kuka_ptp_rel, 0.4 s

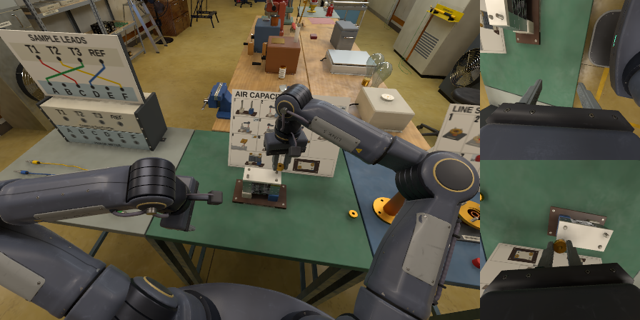R joints 12 56 74 80 116 -100 -134, 487 -53 152, 0 -1 -100, -25 97 -1, 24. L joints 68 40 126 134 125 -87 -15, 292 169 153, 31 -5 -95, -95 0 -31, 70. Torso joints 496. Base. Camera 51 13 629, 68 10 -73, 14 -99 0

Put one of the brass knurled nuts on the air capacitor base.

R: PTP_REL {A1 -0.73, A2 0.50, A3 -0.59, A4 -0.09, A5 -0.20, A6 0.49, A7 0.47}
R: GRIP(12.8)
L: PTP_REL {A1 0.31, A2 0.33, A3 0.49, A4 0.28, A5 0.05, A6 -0.26, A7 0.10}
